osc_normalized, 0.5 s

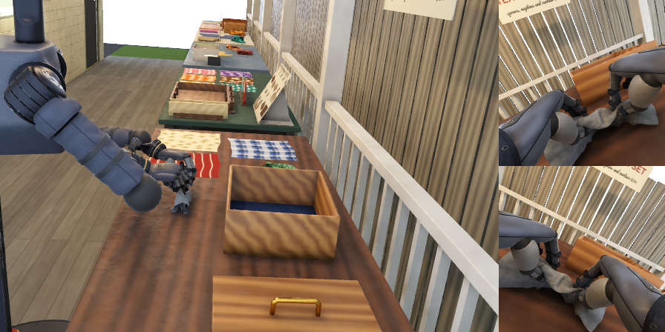R 468 42 56, 54 10 -84, 82 -27 50, 0, tips 16 36 125, 24 48 125, 7 47 126, -11 43 56, -22 42 51. L 500 115 53, 31 -46 -83, -82 31 -48, 6, tips 13 -33 125, 24 -57 126, 5 -50 125, -10 -43 55, -22 -42 50. Base. Camera 152 -1453 686, 32 89 -33, 95 -31 8

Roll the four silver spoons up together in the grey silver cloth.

[-0.142, 0.052, -0.068, 0.006, 0.037, -0.001, 1.00, 0.000, 0.000, 0.000, 0.000, 0.000, 0.000, 0.000, 0.000, 0.000, 0.000, 0.000, 0.000, 0.000, 0.000, 0.000, -0.139, 0.058, -0.079, 0.044, 0.022, 0.012, 1.00, 0.000, 0.000, 0.000, 0.000, 0.000, 0.000, 0.000, 0.000, 0.000, 0.000, 0.000, 0.000, 0.000, 0.000, 0.000, 0.000, 0.000, 0.000]
